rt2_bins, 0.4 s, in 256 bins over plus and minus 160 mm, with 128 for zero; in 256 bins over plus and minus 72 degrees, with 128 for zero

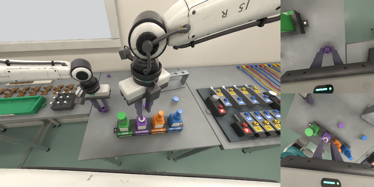R 330 -2 164, 0 0 -100, 56 -83 0, 28. L 411 215 27, 0 0 -100, -13 99 0, 33. Base. Camera 147 4 486, 64 3 -77, 4 -100 0

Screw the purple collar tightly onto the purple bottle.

0 177 71 133 128 128 128 156 111 87 194 128 128 154 220 128 128 128
